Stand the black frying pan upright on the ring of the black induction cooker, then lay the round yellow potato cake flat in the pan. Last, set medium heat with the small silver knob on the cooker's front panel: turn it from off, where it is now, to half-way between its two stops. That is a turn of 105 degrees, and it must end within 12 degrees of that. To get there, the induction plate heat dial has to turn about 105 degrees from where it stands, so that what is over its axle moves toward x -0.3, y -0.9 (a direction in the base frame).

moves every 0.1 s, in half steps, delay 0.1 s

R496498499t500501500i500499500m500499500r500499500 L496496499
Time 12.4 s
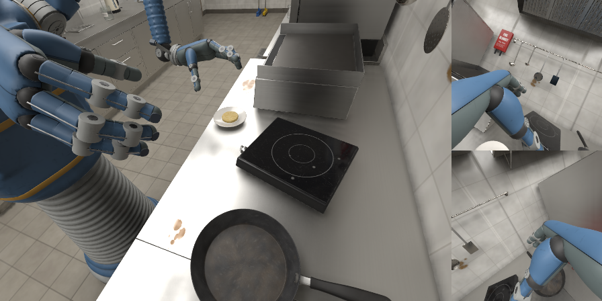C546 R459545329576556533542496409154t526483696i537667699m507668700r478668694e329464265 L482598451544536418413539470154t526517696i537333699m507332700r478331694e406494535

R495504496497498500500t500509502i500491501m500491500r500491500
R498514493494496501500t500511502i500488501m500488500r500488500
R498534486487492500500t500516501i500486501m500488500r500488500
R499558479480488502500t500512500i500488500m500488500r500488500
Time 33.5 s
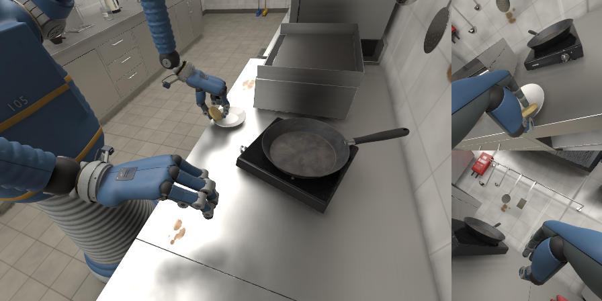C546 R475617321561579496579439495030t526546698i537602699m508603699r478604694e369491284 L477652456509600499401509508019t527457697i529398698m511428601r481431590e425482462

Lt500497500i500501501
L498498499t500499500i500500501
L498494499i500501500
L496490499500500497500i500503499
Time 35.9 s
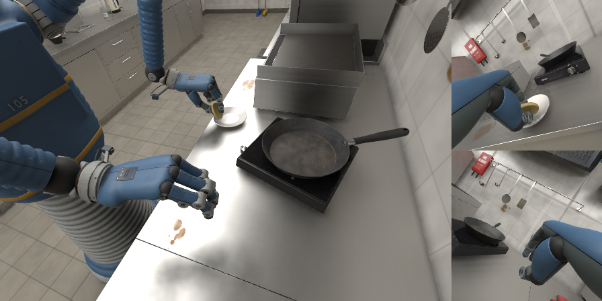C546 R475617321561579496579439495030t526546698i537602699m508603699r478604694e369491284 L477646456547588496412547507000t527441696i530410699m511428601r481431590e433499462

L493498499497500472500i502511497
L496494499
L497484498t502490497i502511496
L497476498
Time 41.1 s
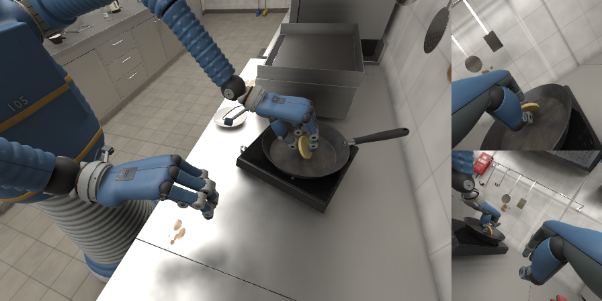C546 R475617321561579496579439495030t526546698i537602699m508603699r478604694e368491284 L556634378543588483418547533000t528443697i530409699m511428601r481431590e432511434

L486492504506498518500t499512500i497486500m500502508r501502507
L486492504506500512500t499508501i499493501m500500507r500502508
L485494506504500511500t499513501i498488501m500501505r500502509
L483496505504500511500t499505500i499495500m500500509r500501508
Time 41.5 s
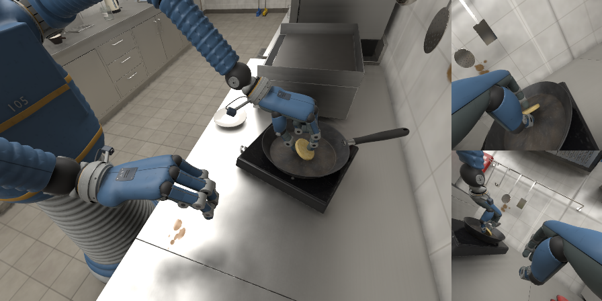C546 R475617321561579496579439495030t526546698i537602699m508603699r478604694e369491284 L554633379530595488412532535013t527453698i529398700m511429608r481433597e430506434

L483496505504500508500t500507500i499491500r501502507
L483496505504500508500t500501500i500498500m499500508r501501505
L481496505502500507500t500506500i499494500
L481496505502500507500m500500503
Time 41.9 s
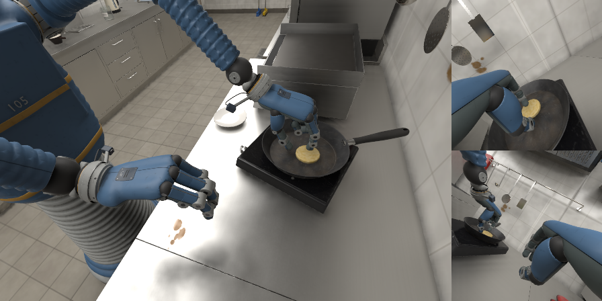C546 R475617321561579496579439495030t526546698i537602699m508603699r478604694e368491284 L551634380525596490410526535023t527459698i528391700m511430617r482435605e430504434

L485496506r500500501
Lm500500502
hold
hold
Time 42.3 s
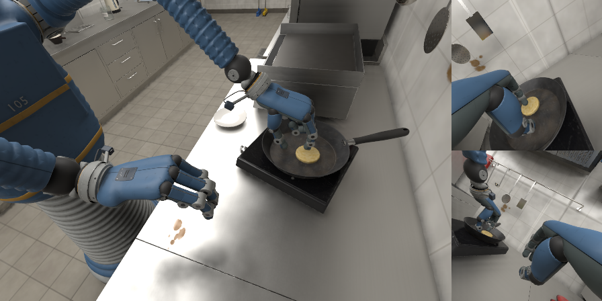C546 R475617321561579496579439495030t526546698i537602699m508603699r478604694e368491284 L549634381522597491410524535029t526464698i527387700m511430619r482435606e429503434

hold
L496488499
L493478499
L490460503
L486444504t500496500i500504500
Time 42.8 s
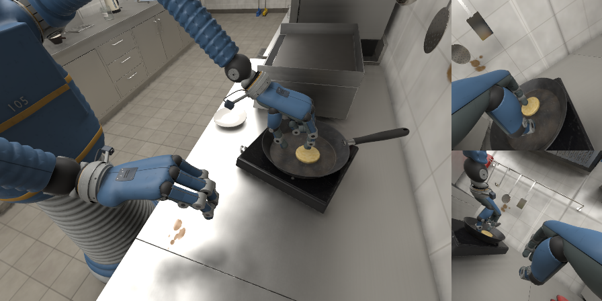C546 R475617321561579496579439495030t526546698i537602699m508603699r478604694e368491284 L549632381522597491410524536030t526464698i527386700m511430620r482435606e429502434

L480434509499496502500i500505500
L473430515493490505500t500496500
L460440525490482510500t500500501i500501500
L450454534484474513500t500495499i501505499m500500498r500500498
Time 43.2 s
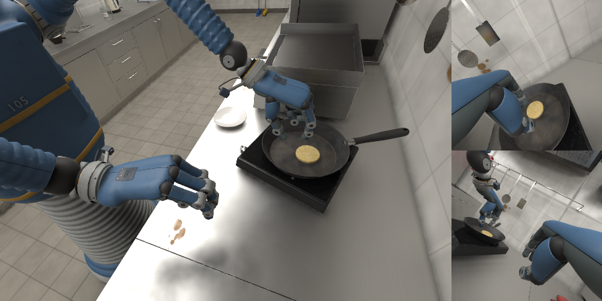C546 R475617321561579496579439495030t526546698i537602699m508603699r478604694e368491284 L545620383522597489408524531024t527460698i527390700m511430620r482435606e424489435

L439470541479468517500t499500500i500502500m499500500r499500500
L436480546475462519500t501494499i501507499m500500498r500500498
L434490548473460522500t500501501i500499501m500500501r500500501
L436496546473460522500t500497500i500503500m501500500r500500499
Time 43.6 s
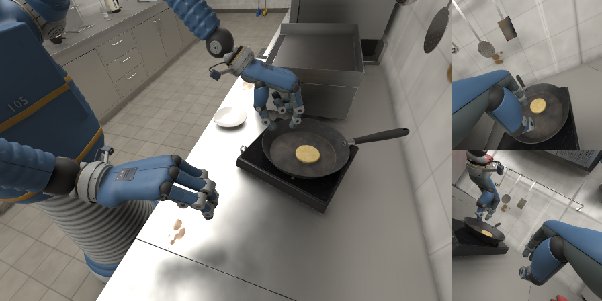C546 R475617321561579496579439495030t526546698i537602699m508603699r478604694e368491284 L534615390517596479402519508018t527457697i528394699m511430618r482435605e418478437

L438504543473460522500t500502500i499497500m500500502r500500502
L439510538473460522500t500501500r500500501
L440516534473460522500
L442520531471460520500
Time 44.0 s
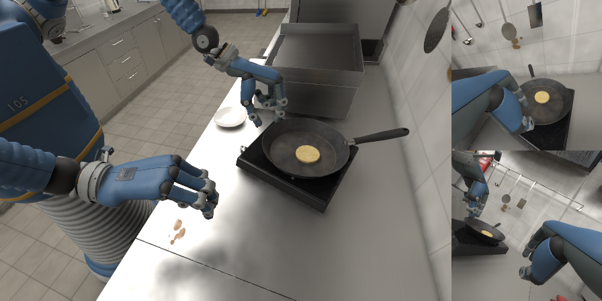C546 R475617321561579496579439495030t526546698i537602699m508603699r478604694e369491284 L524616396513593467402508483020t527457698i528393700m511430620r482435606e415473440

L444524529470460522500
L445528528470462522500
L446532526468462521500
L447534525468462521500
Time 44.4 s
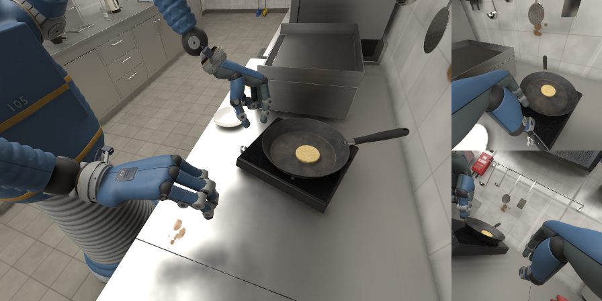C546 R475617321561579496579439495030t526546698i537602699m508603699r478604694e369491284 L514619400512587452409490459021t526458698i528392699m511430620r482435606e415471447

L448538520468462521500
L451538517468462521500
L452540513467464520500
L456542511467464520500
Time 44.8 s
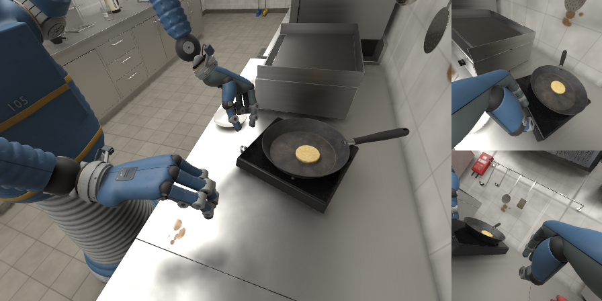C546 R475617321561579496579439495030t526546698i537602699m508603699r478604694e369491284 L506626404516577439424470442021t526458698i528392699m511430620r482435606e419473458

L458544508467464520500
L462546503467464520500
L466548498467464520500
L470548496467464520500
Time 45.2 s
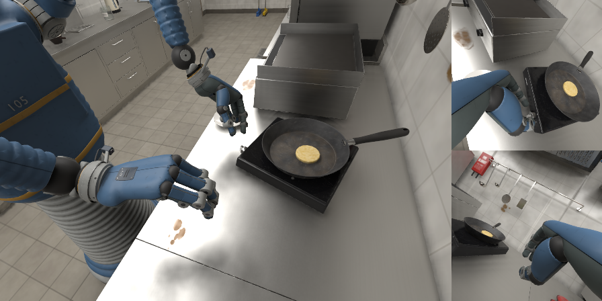C546 R475617321561579496579439495030t526546698i537602699m508603699r478604694e369491284 L498635405525564427447446435021t526458698i528392699m511430620r482435606e426485477

L472546496471468518500
L477540494475474516500
L481528495481482511500
L488516496487488507500
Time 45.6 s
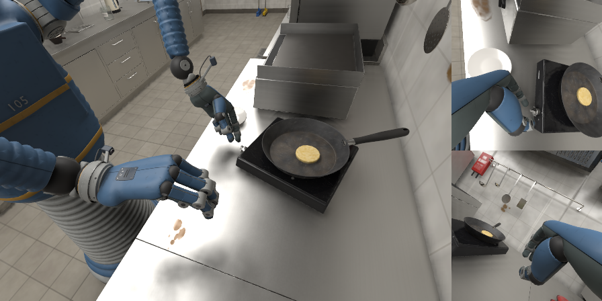C546 R475617321561579496579439495030t526546698i537602699m508603699r478604694e369491284 L495643404534553423467430437021t526458698i528392699m511430620r482435606e430497488

L491506498
hold
hold
hold
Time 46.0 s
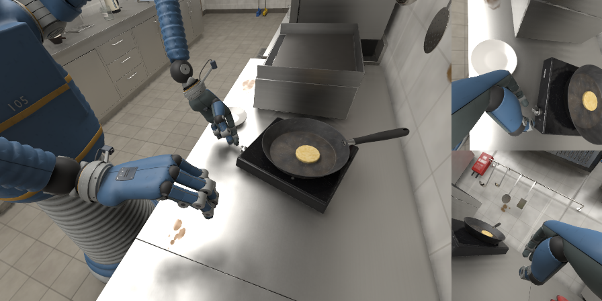C546 R475617321561579496579439495030t526546698i537602699m508603699r478604694e369491284 L494645403536551422471426439021t526458698i528392699m511430620r482435606e431500491

hold
hold
L497498498
hold
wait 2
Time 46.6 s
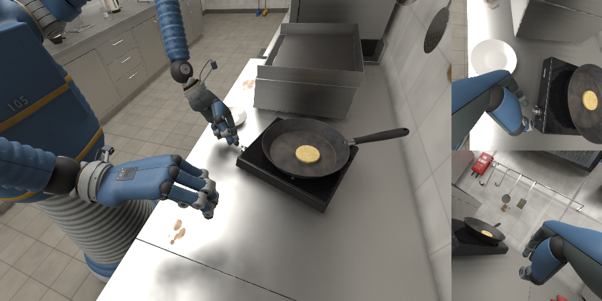C546 R475617321561579496579439495030t526546698i537602699m508603699r478604694e369491284 L494645403536551422471426439021t526458698i528392699m511430620r482435606e431499490

L501498496500502503500
L508502493502504504500
L518506486502508507500
L525510484505510509500
L528508481505512509500
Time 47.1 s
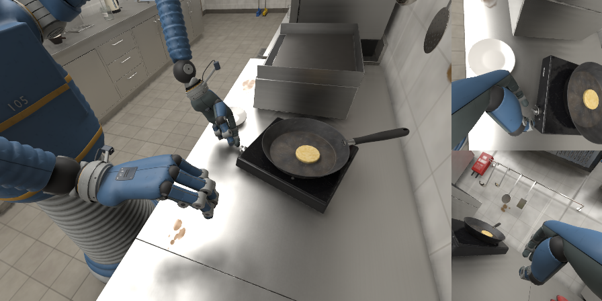C546 R475617321561579496579439495030t526546698i537602699m508603699r478604694e369491284 L496646402531552421472426439021t526458698i528392699m511430620r482435606e431497483

L526506480504510508500
L521506483
L515506484
L509504489503500500500
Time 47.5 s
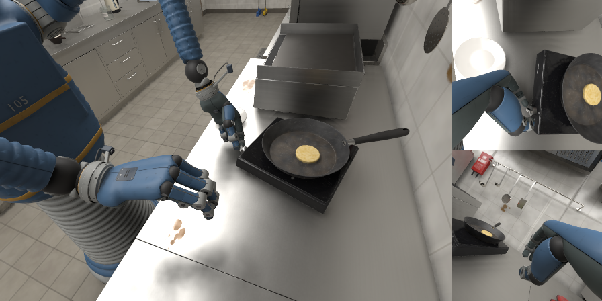C546 R475617321561579496579439495030t526546698i537602699m508603699r478604694e369491284 L501648398524555420472425440021t526458698i528392699m511430620r482435606e431495474

L505500494t500496500i500502500
L501498498t500488500i501510500
L499500502
Lt500499500i500499500
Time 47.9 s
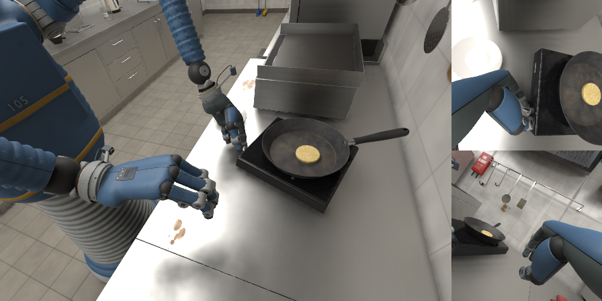C546 R475617321561579496579439495030t526546698i537602699m508603699r478604694e369491284 L502649397524556420472426439012t526451698i528396700m511430620r482435606e432496469

L498498499t500498498i500504498m500500498r500500498
L498498499t501488496i502513496m500501495r500500495
Lt502478493i503522493
Lm500501495r500500495
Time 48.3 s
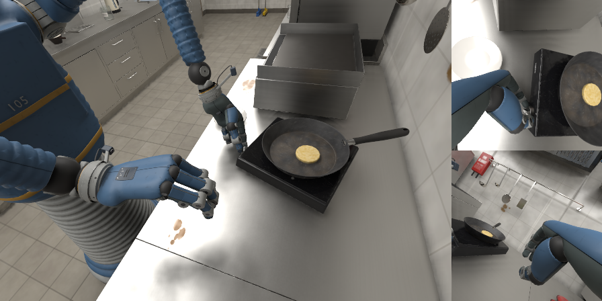C546 R475617321561579496579439495030t526546698i537602699m508603699r478604694e369491284 L502650397524556420472426439010t526450697i528398699m511431617r482435603e432496469

L497496500501500498500t502477493i503522493m500500495r500500495
L497496500507500495500m500500495
L496494499513502490500m500500495r500499496
L497492498524506483500m500500495r500499496
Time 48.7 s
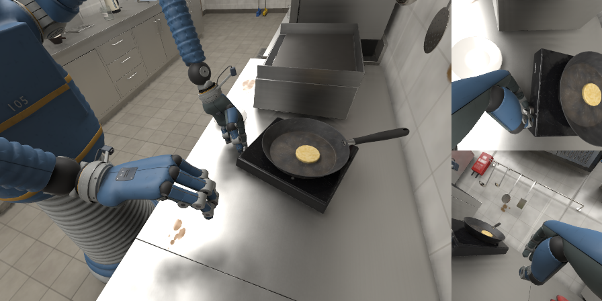C546 R475617321561579496579439495030t526546698i537602699m508603699r478604694e369491284 L502650397524556421471426439008t526449697i529399699m511431611r482435598e432496469

L495492496531510476500
L494490495535510474500m500500495r500499496
L494492495535510474500
L494492495535510474500t503478493m500499496r500498497
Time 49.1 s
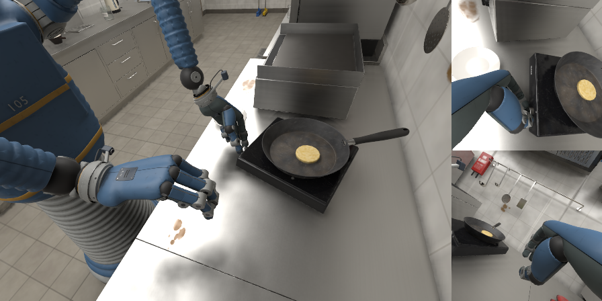C546 R475617321561579496579439495030t526546698i537602699m508603699r478604694e369491284 L502649397528565430459442430008t526449697i529399699m511431606r482434593e430493457

L494492495534510473500
L494492495534510473500t504478493m500498498r499498498e471514375
L494492495535510474500e467520374
L494492495535510474500e464526375
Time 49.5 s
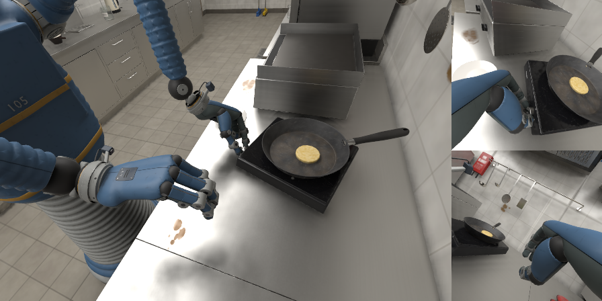C546 R475617321561579496579439495030t526546698i537602699m508603699r478604694e369491284 L502649396535574443446466423009t526449697i529399699m511429602r481432590e426492438

L494492495535508474500e463534382
L494492495534508473500e469542397
L492494494535508472500e486550430
L492494494537510473500e504556462
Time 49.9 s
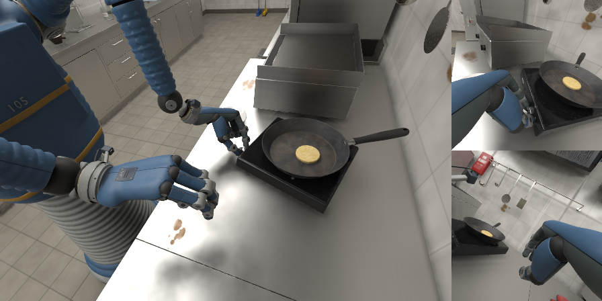C546 R475617321561579496579439495030t526546698i537602699m508603699r478604694e369491284 L502649396546579459437497423009t526449697i529399699m511429601r481431590e418497415

L492494494535510474500e515560484
L494494495534508473500e514562483
L492496494532508472500e514568483
L492496494532510472500e519574492
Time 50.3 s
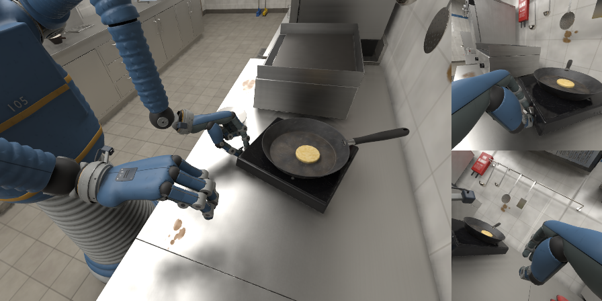C546 R475617321561579496579439495030t526546698i537602699m508603699r478604694e368491284 L502649396557578475434525429009t525449697i529399699m511429601r481431590e419507410

L492496494534510473500e521576499
L494498495532510472500e515578491
L492498494532510472500e513582493
L492498494532510472500e516588500
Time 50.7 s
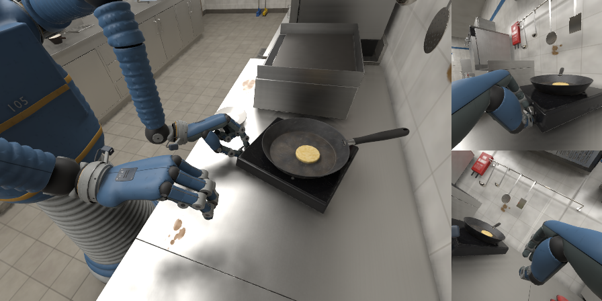C546 R475617321561579496579439495030t526546698i537602699m508603699r478604694e368491284 L501649395568572488436550441009t526449697i529399699m511429601r481431590e422519409

L491498495532508472500e509588495
L492500497532508472500e496586479
L492500497532510472500e483582464
L492498497527508475500t505477493i503520494m500499500e491570483
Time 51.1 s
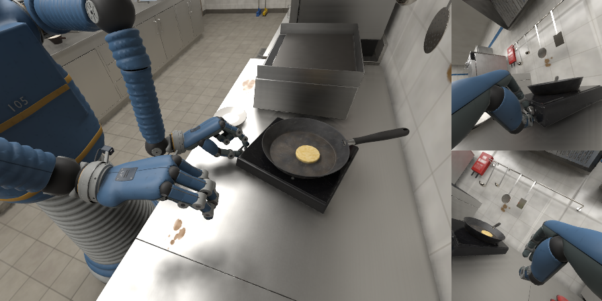C546 R475617321561579496579439495030t526546698i537602699m508603699r478604694e368491284 L501650395578563498443569456010t526450697i529400699m511429601r481431590e422530407

L492498497519506482500t503482495i502515496e502558501
L496496499509502489500t501494499i501505499m499500500e510542516
L497494500504502495500t500501500i500499500m500501500
Lt500502500i500498500
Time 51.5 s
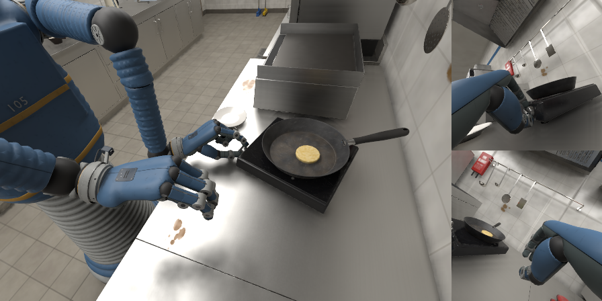C546 R475617321561579496579439495030t526546698i537602699m508603699r478604694e368491284 L501650395585553503451581469011t526451697i529399699m511428601r481431590e422540406

Lt500502500i499496500
Lt500502500i499496500
Li500498500
Lt501501499
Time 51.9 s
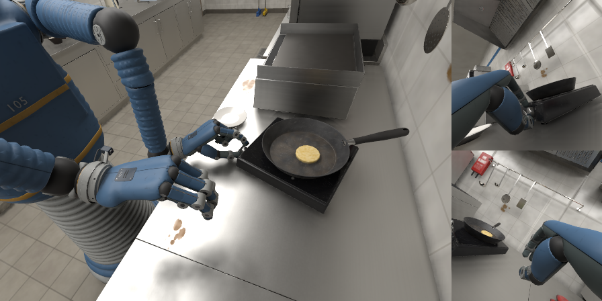C546 R475617320561579496579439495030t526546698i537602699m508603699r478604694e368491284 L501649395585553502451581469016t525454698i528395699m511429601r481431590e422540406

hold
Lt501503500i500499500m500501505r500502504
Li499498501m500501509r500502508
L499496502t500503501i499497501m500500509r501502508
L500494503m500500506r501501509
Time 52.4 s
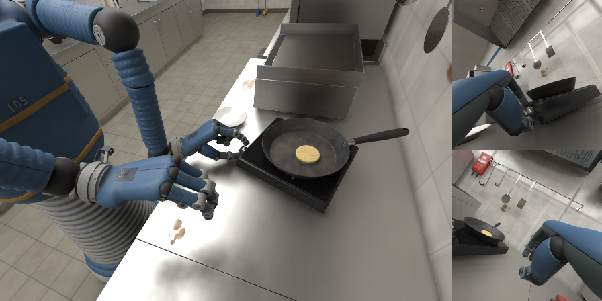C546 R475617320561579496579439495030t526546698i537602699m508603699r478604694e369491284 L501649395585553502451581469019t526457697i528393700m511430608r481433595e422540406

Lt501502501i500499500m500500503r501501508
Lt501501500m499500503r500502507
Lm499500504
Lr500501502
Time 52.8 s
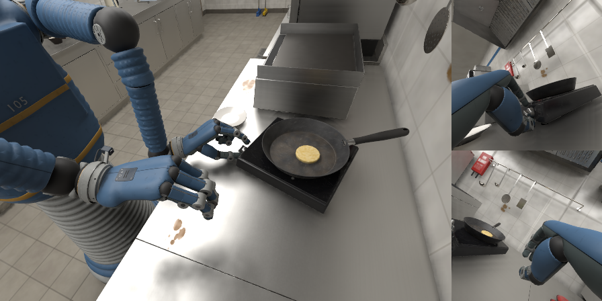C546 R475617321561579496579439495030t526546698i537602699m508603699r478604694e369491284 L501649395585553502450581469022t526459698i528391700m511430613r482435605e422540406

Lm500500504
Lm500500504
hold
L498496503m500499503
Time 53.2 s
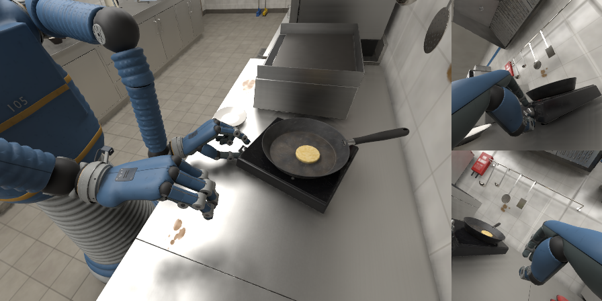C546 R475617321561579496579439495030t526546698i537602699m508603699r478604694e369491284 L501649395585553502450581469022t526459698i528391700m511431618r482436606e422540406

L499496504
hold
hold
hold
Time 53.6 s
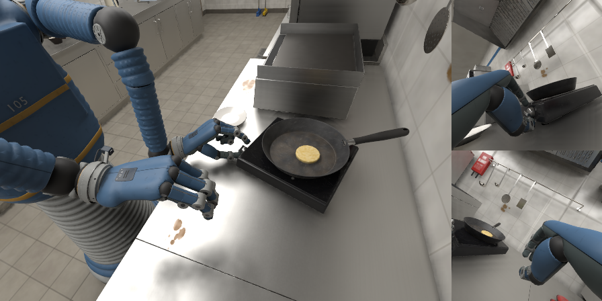C546 R475617321561579496579439495030t526546698i537602699m508603699r478604694e369491284 L501649395585553502450581469023t526459698i528391700m511430619r482436606e422539406

L492496507
L487492510
L477484520
L472476526496498502500
L469464536489498507500
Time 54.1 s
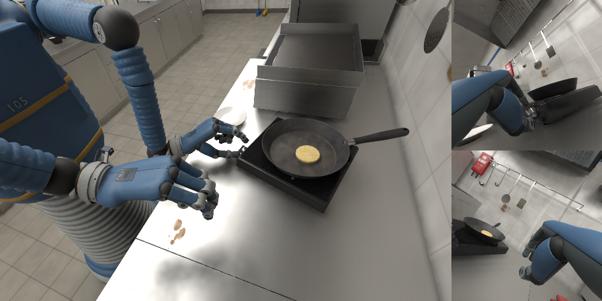C546 R475617320561579496579439495030t526546698i537602699m508603699r478604694e369491284 L499648397585553502450581469023t526459698i528391700m511430619r482436606e422538407

L474452543483496512500
L477442548476494517500
L482434549473492522500
L483430550471490523500
